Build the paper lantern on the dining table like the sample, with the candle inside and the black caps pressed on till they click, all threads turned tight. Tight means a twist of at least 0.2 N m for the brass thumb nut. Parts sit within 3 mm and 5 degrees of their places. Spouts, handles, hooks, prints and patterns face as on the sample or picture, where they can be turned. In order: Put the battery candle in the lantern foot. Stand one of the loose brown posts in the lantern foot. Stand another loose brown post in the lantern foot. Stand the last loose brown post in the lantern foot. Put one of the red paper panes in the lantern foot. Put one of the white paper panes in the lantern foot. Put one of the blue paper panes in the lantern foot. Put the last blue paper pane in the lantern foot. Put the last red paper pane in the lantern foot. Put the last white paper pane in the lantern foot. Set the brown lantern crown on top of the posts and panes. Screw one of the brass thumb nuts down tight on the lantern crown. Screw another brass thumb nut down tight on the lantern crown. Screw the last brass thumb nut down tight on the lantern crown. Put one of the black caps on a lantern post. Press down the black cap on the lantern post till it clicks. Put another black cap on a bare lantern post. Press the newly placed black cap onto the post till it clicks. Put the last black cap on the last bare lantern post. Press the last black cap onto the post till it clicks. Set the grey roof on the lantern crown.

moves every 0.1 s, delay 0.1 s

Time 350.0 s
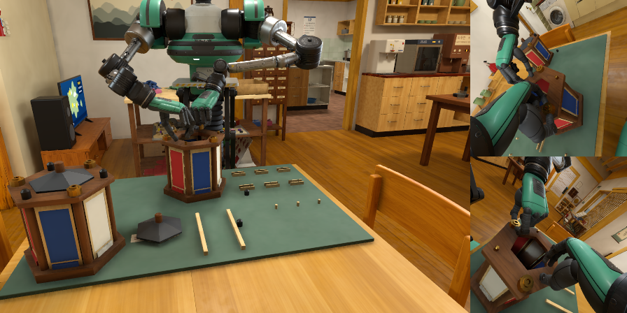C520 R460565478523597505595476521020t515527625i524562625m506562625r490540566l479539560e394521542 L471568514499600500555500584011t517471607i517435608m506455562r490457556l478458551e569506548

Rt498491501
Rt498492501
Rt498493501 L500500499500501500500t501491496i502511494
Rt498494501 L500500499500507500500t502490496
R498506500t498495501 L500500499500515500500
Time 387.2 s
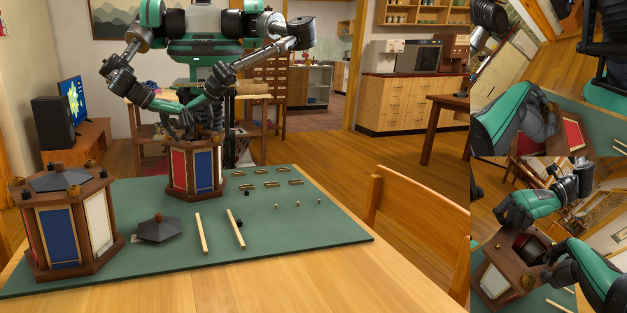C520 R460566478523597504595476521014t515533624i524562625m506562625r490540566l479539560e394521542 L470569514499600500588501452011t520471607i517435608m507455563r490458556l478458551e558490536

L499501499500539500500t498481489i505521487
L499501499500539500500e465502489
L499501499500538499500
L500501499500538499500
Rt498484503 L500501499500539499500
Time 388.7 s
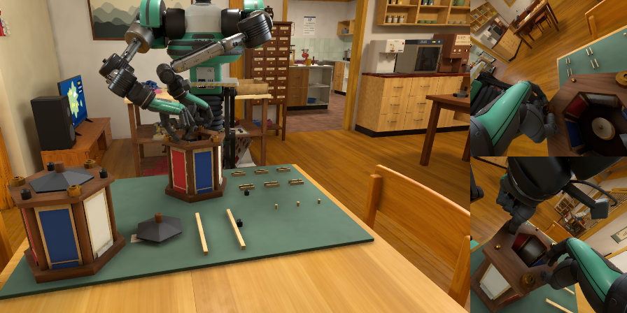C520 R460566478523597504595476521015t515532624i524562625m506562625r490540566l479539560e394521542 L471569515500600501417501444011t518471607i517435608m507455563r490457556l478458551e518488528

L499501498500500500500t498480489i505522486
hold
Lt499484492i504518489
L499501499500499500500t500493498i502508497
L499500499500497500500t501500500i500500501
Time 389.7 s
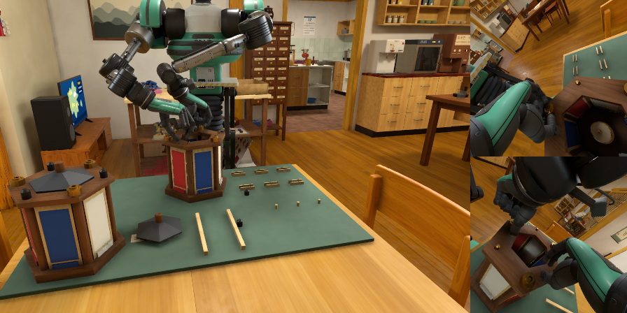C520 R460566478523597504595476521015t515532624i524562625m506562625r490540566l479539560e394521542 L470569515500600500432500426015t518474607i517432609m507455563r490457556l478458551e519489528

L501500496500447501500i500498499m500500506r500501503l501502505
L501500497500447501500t499500500m500500506r500502506l500501503e538504502
Rt499484503 L501500497501448501500t500499500m500500505r500500504l501502503
L500500497500448501500m500501505r500500504l501502503e545500508
L501501497500447501500r500500502
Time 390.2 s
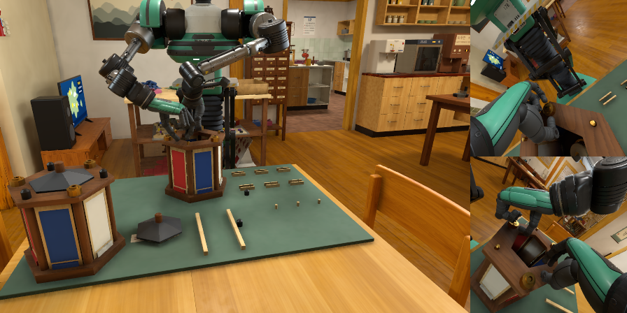C520 R460566478523597504595476521015t515532624i524562625m506562625r490540566l479539560e394521542 L470569514500600500521500402020t517477607i517429607m507455571r490459562l478460555e536493530

L501501498500447500500r500500502e547495514
L502501498500448501500r500500502l500500501
L501500498500448501500r500500502e539486516
L501500498499450501500r500501501l500499501
Rt499483502 L500500499499459501500e516472506
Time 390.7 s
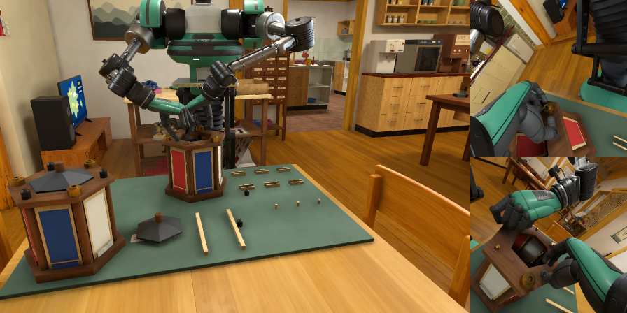C520 R460566478523597504595476521014t515532624i524562625m506562625r490540566l479539560e394521542 L471569514501600501592500461019t517476606i517429607m507456574r490459565l479462558e559489537

L500500500500469501500l500499501
L500500499500474500500
L501501499500476500500e499478499
L501501500501476500500e507500504
L500501500501473500500e518530512
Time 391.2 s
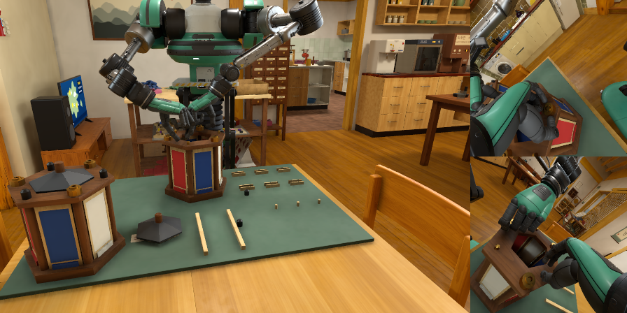C520 R460566478523597504595476521015t515532624i524562625m506562625r490540566l479539560e394521542 L471569514500600501598500519019t517476606i517429607m507456574r490460566l478461559e563476538

Rt499483502 L500500498500470500500e520546517
L502501497499468500500
L502501498499461500500
L500500498500452500500
L499500499500448500500
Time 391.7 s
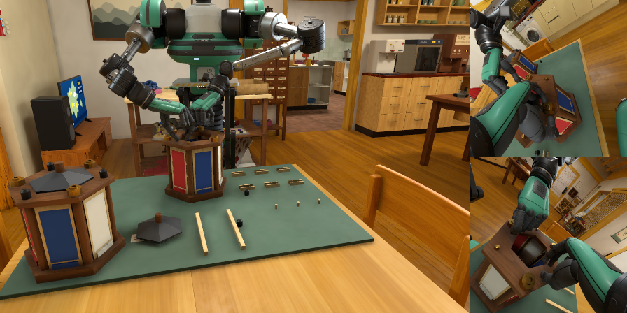C520 R460566478523597504595476521015t515531624i524562625m506562625r490540566l479539560e394521542 L471569515500600502573499569019t517476606i517429607m507456574r490460566l478461560e569494544

Rt499485502 L499500499499449499500
L500500499499466499500e476517492
hold
L500501499500498499500
hold
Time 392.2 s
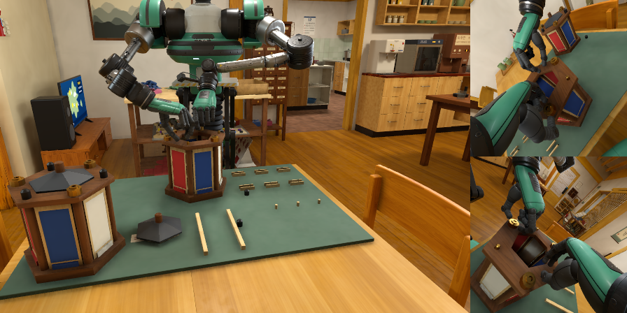C520 R460566478523597504595476521014t515532624i524562625m506562625r490540566l479539560e394521542 L471569514499600501513499599019t517476606i517429607m507456574r490460566l478461560e560505542

Lt500498500i500502500
L499501498501502500500t500495500i501507500
L499501498501505500500i500505500
Rt500485503 Li500505500
L500501498500503500500t500499500i500499500
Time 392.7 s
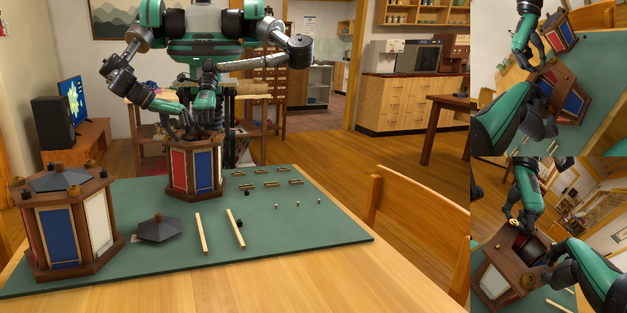C520 R460566478523597504595476521015t515532623i524562625m506562625r490540566l479539560e394521542 L471569514500600501516499599013t517473606i517434608m507456574r490460566l478461560e560505542

L500500498500502500500t500495498i501508497m500500499r500500499l501500499
Rt499486503 L500500498500503499500t501486493i503516491m500500497r500500497l501500497
L500500498500507499500t503478488i505522486
L500500498500512500500m500500497r500500497l501500497
L499500498500518500500t502476488i505524486m500500497r500500497l501500498
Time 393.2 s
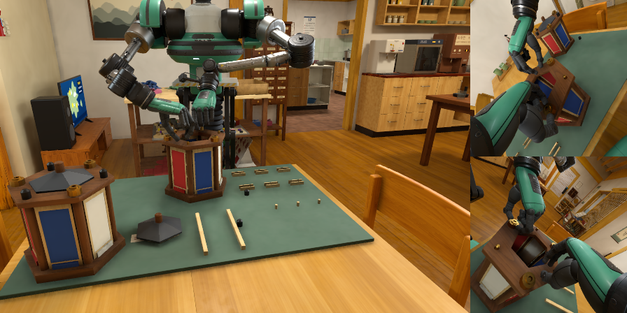C520 R460566478523597504595476521014t515533624i524562625m506562625r490540566l479539560e394521542 L471569514501600501524499597010t518471606i518435607m507456572r490460563l479461557e561504542

L499500498501523500500m500500497l501500498
L499500498501526500500m500500497r500500497l500500498e513484503
L499501498501526501500t500477487m500500497l500500498
L499501499500526500500
Rt499485502 L499501499500527500500t500478488i505522486m500500497r500499498l500499498
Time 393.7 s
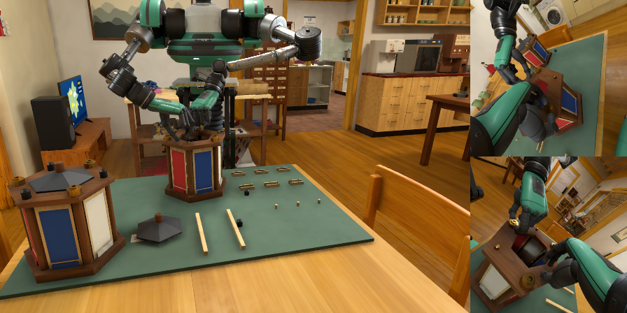C520 R460566478523597504595476521014t515532624i524562625m506562625r490540566l479539560e394521542 L471569514500600501560499580010t519471607i518436608m507456567r490460560l479461554e568497544

L500502499501527500500t500479488m500500497r500499498e502479496
L500502499501527500500i505521487
L500502499501526500500t500480489m500499498r500499499l500499499
Rt499484502 L500502499501526500500t499481489
L500502499500527499500
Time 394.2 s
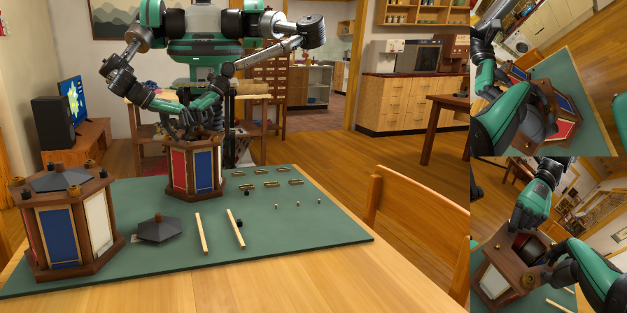C520 R460566478523597504595476521014t515533624i524562625m506562625r490540566l479539560e394521542 L471569514500600501591500542010t519471607i517436608m507456563r490459557l479459552e568487542

L500502498500527499500i504520488r499499499l500499499
L501502498500526499500
L501502498500527500500t499481490r500499499
Rt499483502 L500502499501527500500r500499499
L500501500501527500500
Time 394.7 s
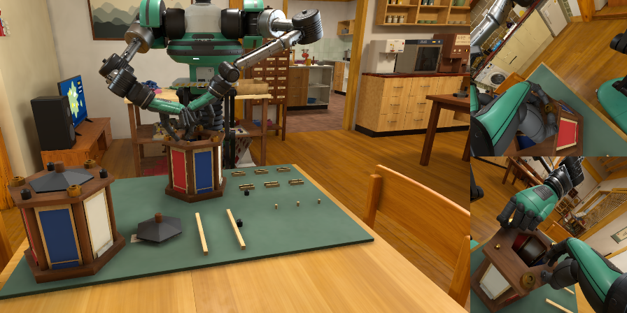C520 R460566478523597504595476521014t515533624i524562625m506562625r490540566l479539560e394521542 L470569513500600499600500496011t519471607i519436608m507455562r490458556l478458551e565485539

L500501500501528499500
L500501500501528499500e483509492
L500501499500527499500
L500501499500527500500
L500501499500527500500
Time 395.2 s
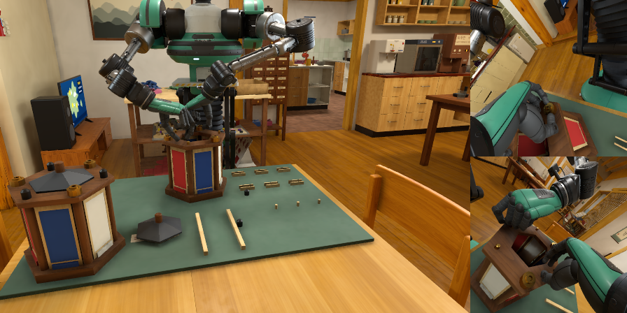C520 R460566478523597504595476521014t515532623i524562625m506562625r490540566l479539560e394521542 L470569513500600500586500449011t519471607i519436608m507455562r490457556l478458551e557492536

Rt499484503 L500501499500527499500e477502491
L501501499500526499500
L501501499500526499500
L501501499500527499500e475500493
L500501499500527500500t499483490i503519488
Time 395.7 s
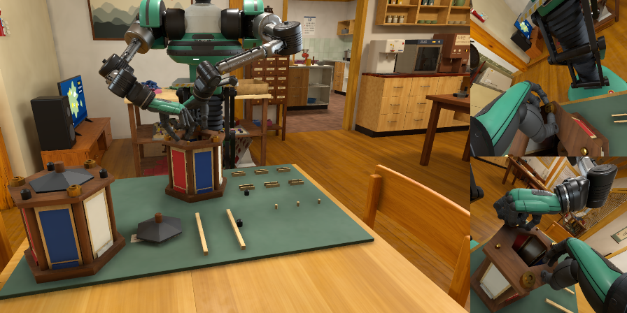C520 R460566478523597504595476521014t515533623i524562625m506562625r490540566l479539560e394521542 L470569514500600500552500415010t519471607i519436608m507455562r490457556l478458551e546494532

L500501499500527500500
Rt498483503 L500501499500526500500
L500501499500520499500e481497496
L501501499500514499500
L501501499500511500500t495483491
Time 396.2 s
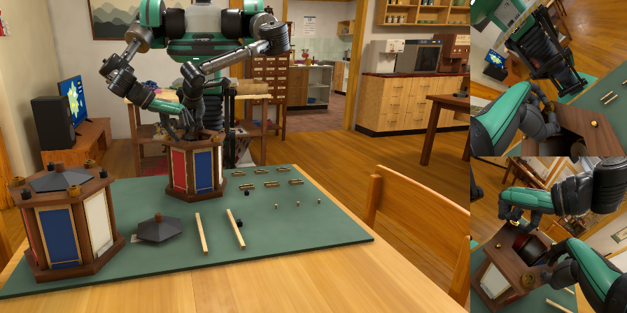C520 R460566478524597504595476521014t515533624i524562625m506562625r490540566l479539560e394521542 L470569514499600500510500401010t523471606i517436608m507455562r490457556l478458551e535494530

L501501498501510500500
R500501498500500500500t498483503 L500501498500497500500
hold
hold
Rt498491501
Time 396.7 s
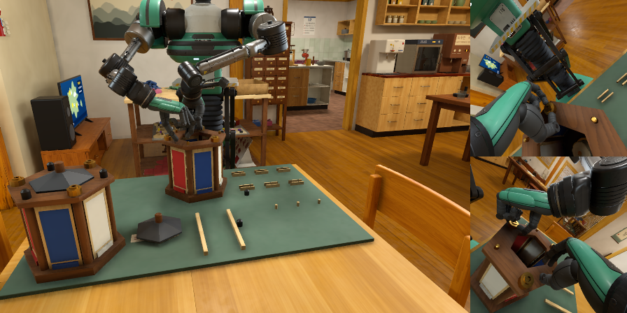C520 R460565478523597504595476521021t515526626i524562625m506562625r490540566l479539560e394521542 L470569514500600499506499400010t521471607i517436608m507455562r490457556l478458551e534494530

Rt498493501 Lt495483491
Rt498494501 Lt497489495i503512494
Rt498496501 L499500499t499498499i500502499
Rt498497500 Lt500501500i500499500
R499505500t498497500 Lt500502500i500498500
Rt498498499 L500500500t500503500i500498500
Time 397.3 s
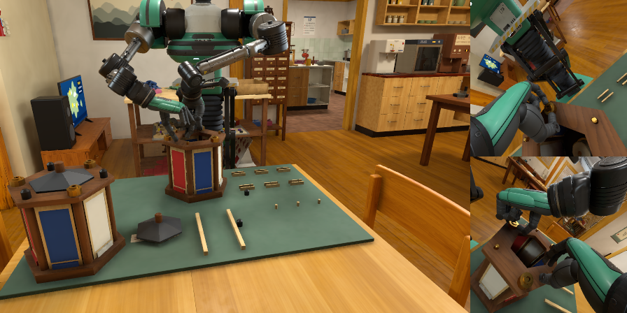C520 R460565478523597504595476521020t515527626i524562625m506562625r490540566l479539560e394521542 L470569514500600499505499400011t522471607i517435608m507455562r490457556l478458551e534493529

Rt498498500 Lt499503500i499498500
Rt498499500 Lt498507500i499493500m500501503r500501502l500501502
Rt498500500 Lt496506500m500501506r500501503l500501503
Rt499501499 Lm500500507r500502507l501502506
Lt497501500i500499499m500500506r500501506l501501503
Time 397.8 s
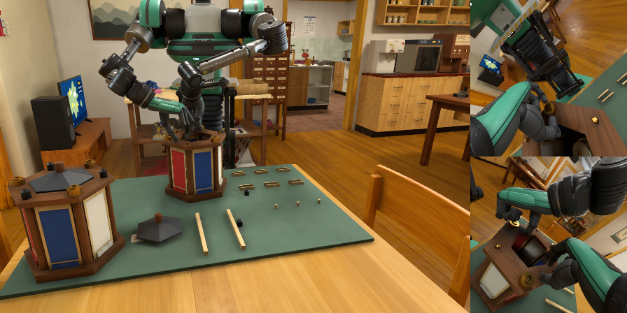C520 R460565478523597504595476521019t514528625i524562625m506562625r490540566l479539560e394521542 L470569514499600499505499400021t520479607i517428608m507456565r490458557l478459552e534493529

Rt499501499 Lm500500506
Rt499502500 Lr500500502l500500502
Lr500500502
Rt500502500 Lr500500502
Lr500500502l500500502
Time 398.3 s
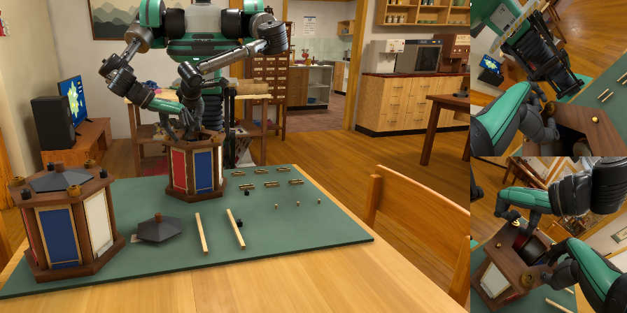C520 R459566478523597504595476521017t514530624i524562625m506562625r490540566l479539560e394521542 L470569514499600499505499400023t517480607i517427607m507456574r490460564l478460557e534493530

hold
hold
Rt501500500 Ll501501501
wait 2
L500499501
Rt501500501
hold
Rt502499501
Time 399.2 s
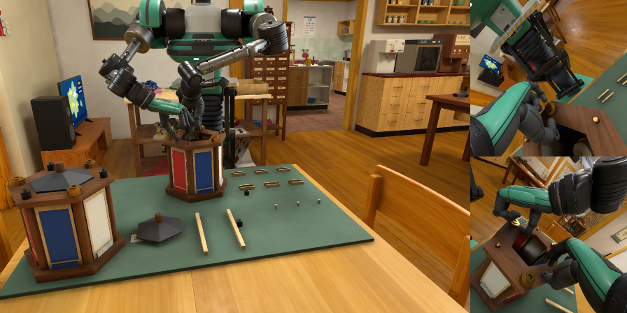C520 R460566478524597504595476521015t514532624i524562625m506562625r490540566l479539560e394521542 L470569514499600499505499400023t517480607i517427607m507456574r490460566l479461560e534493530

hold
L501495500
L500488500
L500480500
Rt502498500 L500477500e503487498
L500487500
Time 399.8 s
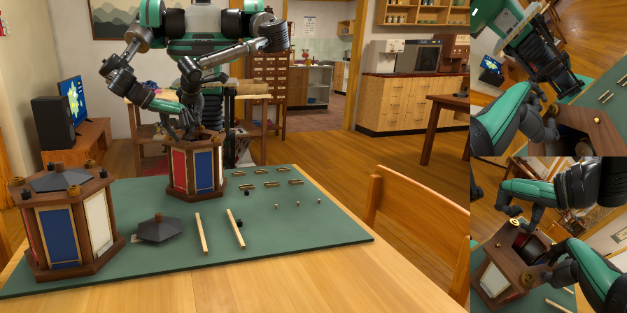C520 R460566478524597504595476521014t515532625i524562625m506562625r490540566l479539560e394521542 L470564514499600499505499400023t517480607i517427607m507456574r490460566l479461560e535491529

L499502500
L499508501
hold
Rt501498501
L500500500500501500500
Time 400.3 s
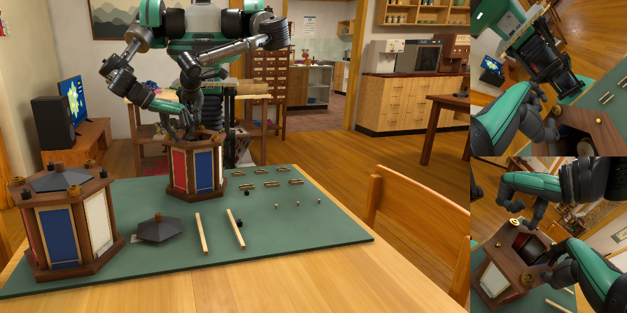C520 R460566478524597504595476521015t515532624i524562625m506562625r490540566l479539560e395521542 L470563514500600500505500400023t517480607i517427607m507456574r490460566l479461560e535490529

Rt501497501
hold
hold
Lt500501502i500497504m499500503
Rt500497500 Lt501507511i500489513m499498518
Lt502519517i503477517m498483539
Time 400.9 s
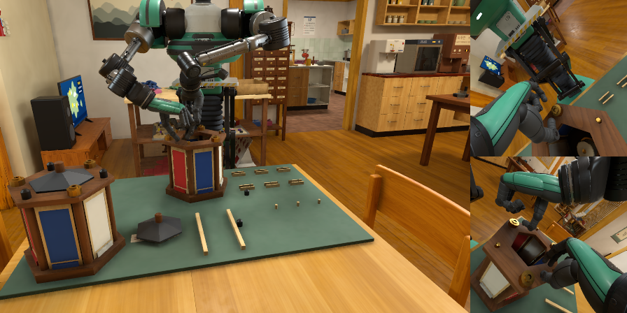C520 R460566478524597504595476521015t515532624i524562625m506562625r490540566l479539560e395521542 L470563514499600500504500400024t517480608i516425610m506456576r490460566l479461560e535490529

Lt500528514i504473511m500450546
Rt500497501 Lt499524505i506481503m501446532
Lt497514500i505492500m502459511
Lt498506499i503497500m501479501
Lm500490499
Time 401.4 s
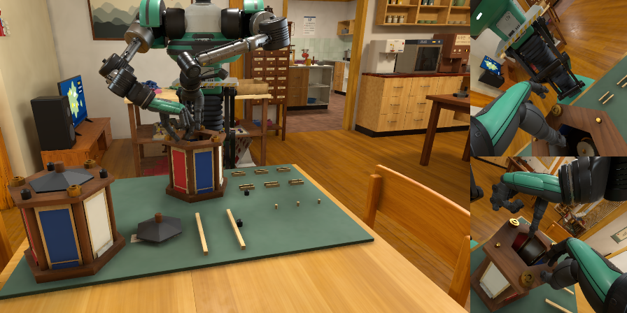C520 R460566478524597504595476521015t515532624i524562625m506562625r490540566l479539560e394521542 L470563514499600500504500400096t516511623i523395624m506401626r490460566l479461560e535490529

Lt500497501i500504501m500501499
R499496500 L502496499500497500500t500492501i500509501m500510499
R497490500501501500500t500496501 L504490497500495500500t500486501i501511500m500512500
R494485500501505501500t500499500 L510486492500491500500t500487500m500513500
R491484502502509502500t500502500 L516485487500487500500t500489500i500508499m500512500
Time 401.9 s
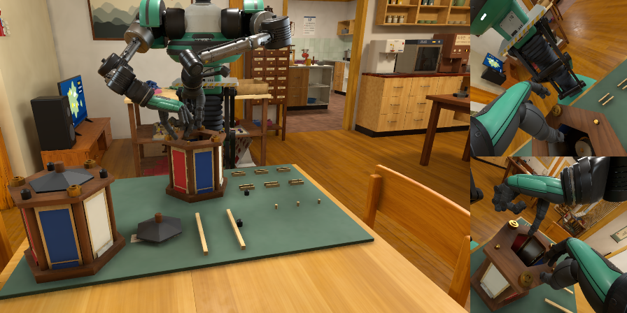C520 R459563478523597505595476519018t515529625i524562625m506562625r490540566l479539560e394520542 L471560513500600500509500400080t515501625i524407626m506405625r490460566l479461560e537489529

R486486503503513503500 L522487483500483500500t500488500i500511500m500512500
R482488504503515503500 L525490481501482500500t500485500i500513500m500512500e523495505
R479490504503517503500 L525494481501482501500t500488500i500512500m500512500e523495506
R478492505503518504500 L524496481500482500500t500490500i500511500m500506500
R479494505503518504500 L523497482500481500500t500493499i500504499m500504499r500500499l500500499
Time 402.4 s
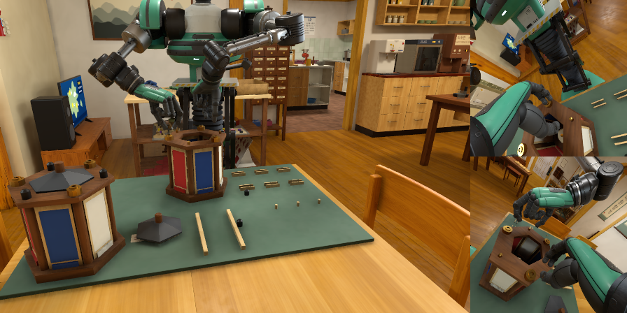C520 R450557479519598503598481493016t515531625i524562625m506562625r490540566l479539560e382521548 L483555504499600500540501408043t515482624i524423625m506425625r490460566l479461560e548486532

R479495505503518504500 L523497483500481500500t500502500i500501500m500501500r500501500l500500501
R480497505503518504500 L523498483500482500500t500499500i500502500m500503500r500500501l500500501
R480497505503518503500 L522498483500482500500t501487498i499507500m500506499r500500499l500500499
R480497505502518503500 L521500484500482500500t500499500i500501500m500500501r500499500l500500499e516497509
R480497505502518504500 L521502484500482500500t500501500i500499500m500500501
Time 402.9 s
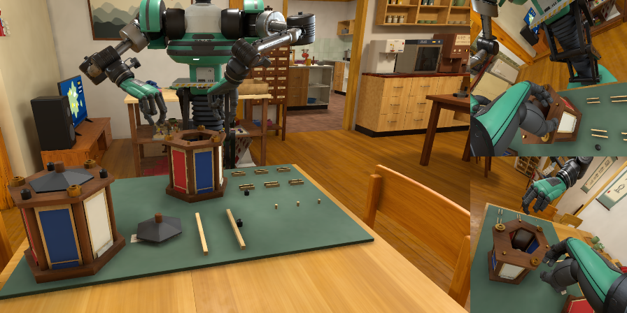C520 R439554482513599503591489460016t515531625i524562625m506562625r490540566l479539560e370520558 L495554494499600501568501427028t516473624i523430625m506430624r490460566l479461559e558486536

R481497505502518504500 L520507485500481500500t499506501i500498500r500500501l500500501
R481497505502519503500 L518513486500481500500
R480497505501519503500 L516516488499482500500
R480497504501518504500 L514518489499482500500
R480497505501517504500 L512521491500482500500
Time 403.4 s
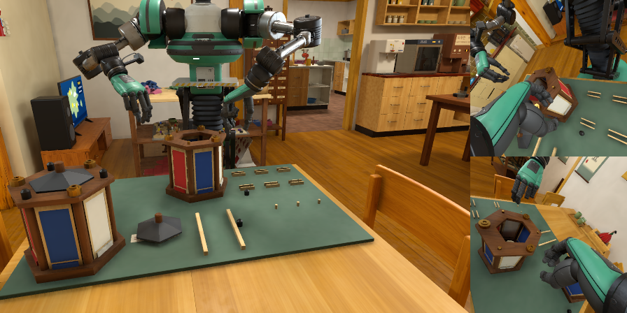C520 R428553484508600501573496432016t515531625i524562625m506562625r490540566l479539560e361516566 L504560487499600500589501454034t515478624i523428625m506429626r490460566l478461560e565488540

R480497505501517503500 L510523492500482500500e508506507
R481497504500516503500e487488512 L508525494500481500500e508506507
R482498504500514503500 L507525495499481500500e508508507
R483498504500513502500 L506526496499482500500e507509507
R484499504501511502500 L505527497500482500500e505510507
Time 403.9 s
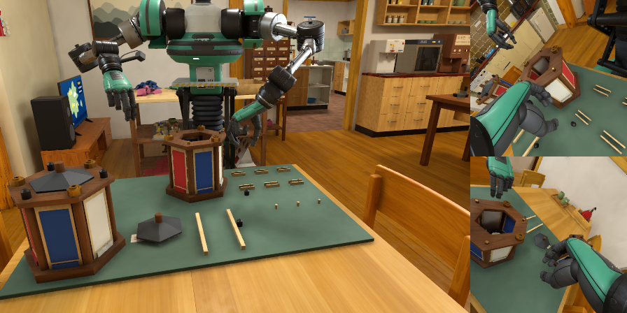C520 R418551486503600500551499414016t515531625i524562625m506562625r490540566l479539560e354510573 L509572483500600500599500487034t515478624i523428625m506429626r490460566l478461560e569492543

R486498503500509502500 L503528497500482500500e504509507
R488497502500508502500 L503528497499481500500
R491500503500506501500 L503531498499482500500
R493499502500504501500 L503530498499482500500
R496499501500502500500 L502529499500484500500
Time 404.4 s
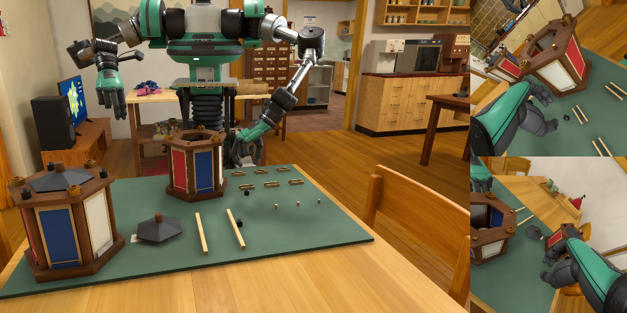C520 R412550488500600500537500407016t515531625i524562625m506562625r490540566l479539560e351507577 L511588481499600500598500521034t515478624i523428625m506429626r490460566l478461560e570498546

R498499500500501500500 L501527499500485500500
L500525499500487500500
R500500500 L500522500499490500500e495506499
L500518501499493500500
L500512500499496500500
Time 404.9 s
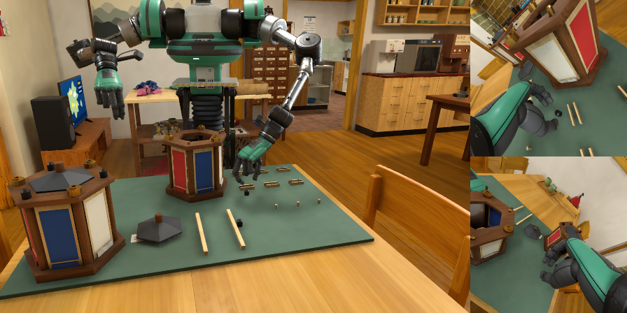C520 R411550488500600500536500407016t515531625i524562625m506562625r490540566l479539560e350506577 L511601481499600501590501543034t515478624i523428625m506429626r490460566l478461560e568504547

L500508500500498500500
hold
hold
hold
L500503500
L500507500500500499500
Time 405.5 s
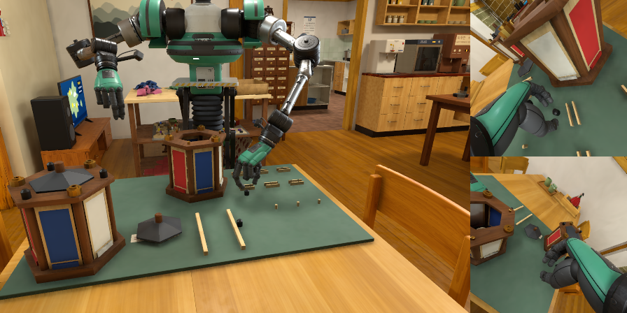C520 R411550488500600500536500407016t515531625i524562625m506562625r490540566l479539560e350506577 L511604481499600500589501546034t515478624i523428625m506429626r490460566l478461560e567505547

L500510501
L500511500
L500511500
L500509500
hold
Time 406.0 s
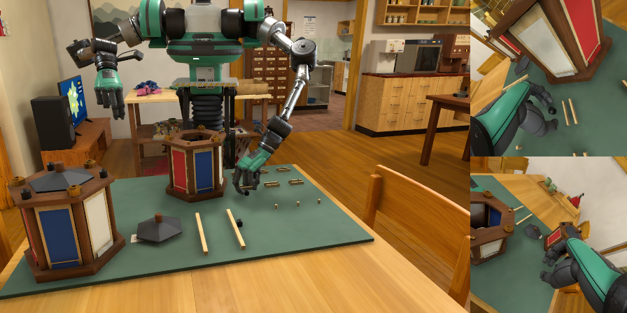C520 R411550488500600500536500407016t515531625i524562625m506562625r490540566l479539560e350506577 L511610481500600500589500546034t515478624i523428625m506429626r490460566l478461560e564509547

hold
hold
hold
Lt501492500i498504501m498506500
Lt501488500i499506500m498508498
Lt501488499i499509498m498509496
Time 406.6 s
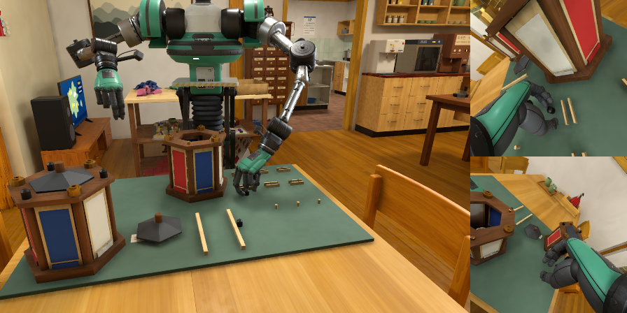C520 R411550488500600500536500407016t515531625i524562625m506562625r490540566l479539560e350506577 L511610481500600500589500546028t516474624i522430626m505432626r490460566l478461560e564510547

Lt501487498i500510497m500509496
Lt502486497i499509497m500508496
Lt502487497i499507498m500507497
Lt501486497i499507498m500507497
Lt500484496m501507497
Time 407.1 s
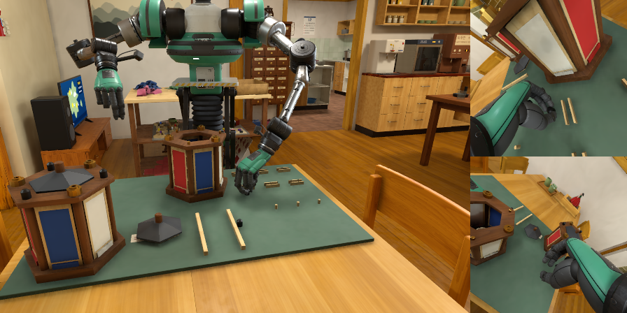C520 R411550488500600500536500407016t515531625i524562625m506562625r490540566l479539560e350506577 L511610481500600500589500546007t517462624i521439623m504441622r490460566l478461560e564510547

Lt499482494m501507497
Lt499481493
Li500508498
hold
hold
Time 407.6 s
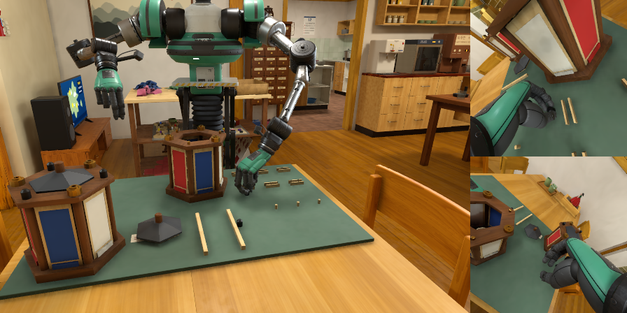C520 R411550488500600500536500407016t515531625i524562625m506562625r490540566l479539560e350506577 L511610481500600500589500546007t517461625i522439624m504440622r490460566l478461560e564510547

L500494500
L500486500
L500474500500498500500
L499465502500497500500e516468497
L498456502500496500500
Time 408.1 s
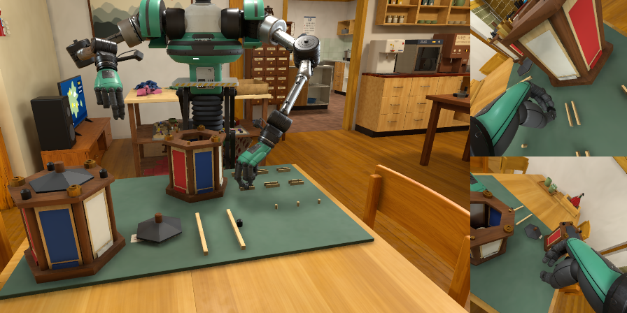C520 R411550488500600500536500407016t515531625i524562625m506562625r490540566l479539560e350506577 L511603481500600500588500547007t517461625i523439624m504440622r490460566l478461560e567506547

L496451504500495500500
L494449506501494500500
L492450509501494500500
L488452513501494500500e511464507
L484455516501493500500e512478511
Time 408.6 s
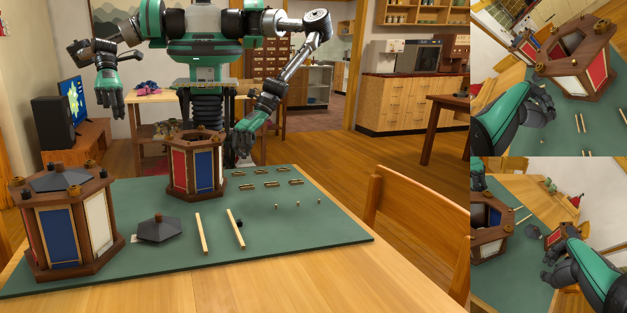C520 R411550488500600500536500407016t515531625i524562625m506562625r490540566l479539560e350507577 L508577485500600500583500556007t517461625i523439624m504440622r490460566l478461560e575483547

L479460520501493500500e511486511
L475465524500493500500e506489507
L472472527501494500500
L472477526500495500500
L476491523501496500500
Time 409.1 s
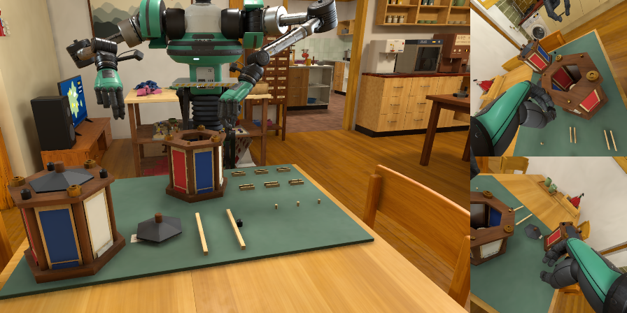C520 R411550488500600500536500407016t515531625i524562625m506562625r490540566l479539560e350507577 L496558497500600501576499565007t517461625i523439624m504440622r490460566l478461560e580474552

L481500517501497500500
L490508510
L497510504
L500507501
hold
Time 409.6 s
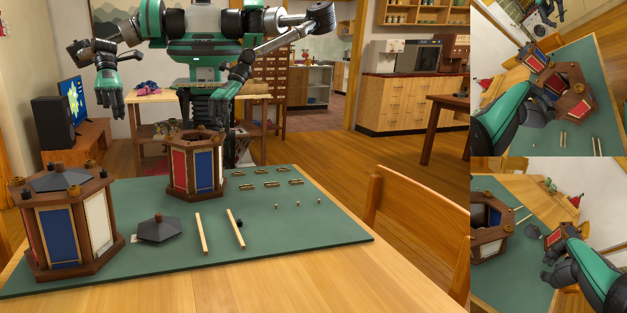C520 R411550488500600500536500407016t515531625i524562625m506562625r490540566l479539560e350507577 L489560503501600502574499567007t517461625i523439624m504440622r490460566l478461560e579476550

hold
L500500500
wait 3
L500501500
L499503500
L499504500
L500504500499499501500
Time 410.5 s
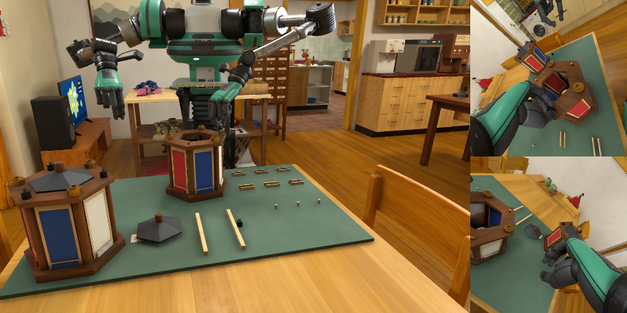C520 R411550488500600500536500407016t515531625i524562625m506562625r490540566l479539560e350507577 L489561503500600502574499567007t517461625i523439624m504440622r490460566l478461560e578477550

L500505500
L500505500500500500500
L500505500
L500505500
L500504500
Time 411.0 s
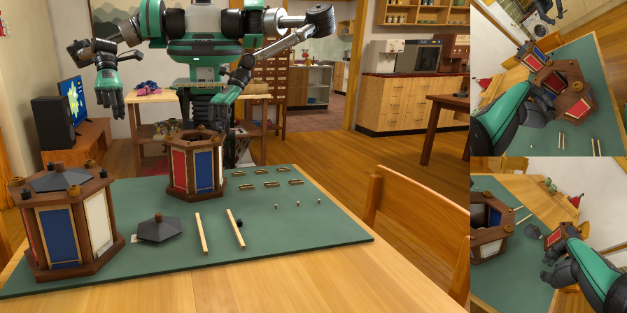C520 R411550488500600500536500407016t515531625i524562625m506562625r490540566l479539560e350507577 L489563503500600501574499567007t517461625i523439624m504440622r490460566l478461560e578479550

hold
hold
hold
Lt500491497i500504499m500504498
L501500501t499500500i500501500m500501500
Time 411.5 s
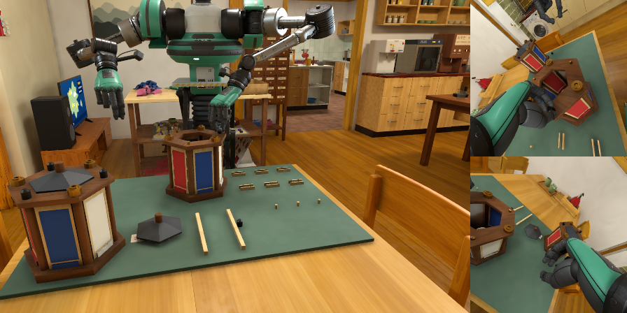C520 R411550488500600500536500407016t515531625i524562625m506562625r490540566l479539560e350507577 L489564503500600501574499567007t517461625i523439624m504440622r490460566l478461560e578479550

Lt500501500i500499500m500499500
L500500500t500502500i500498500m500498500
L500495500t500502500i500498500m500498500
L499489499t500502500i500497500m500497500
L496488495t500502500
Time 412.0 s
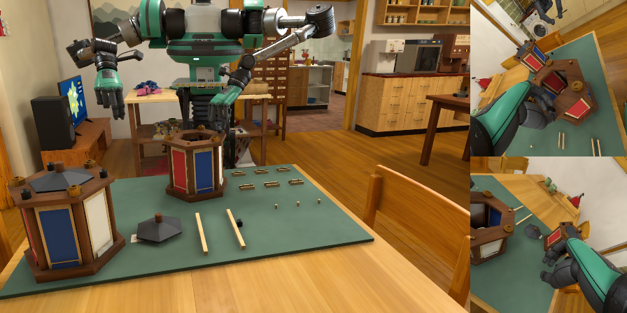C520 R411550488500600500536500407016t515531625i524562625m506562625r490540566l479539560e350507577 L489563503500600501574499567012t517464625i523436625m504437623r490460566l478461560e578479550

L493490491t500506499m501497501
L491495489t499506500m502498502e491494491
L491498489t499505500i501501501m502499502
L495499493m501501501
L498500498t499501500m501502501
